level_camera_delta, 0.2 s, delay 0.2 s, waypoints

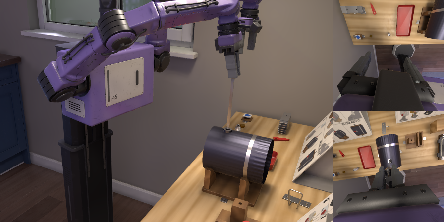R 222 283 1041, 20 97 -10, -45 0 -89, 21. L 326 269 1370, 0 100 0, -62 0 -79, 94. Base. Camera 686, 1 37 93, 100 -3 0

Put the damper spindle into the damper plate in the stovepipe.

R500511500500500500479 L500500500 B500500500
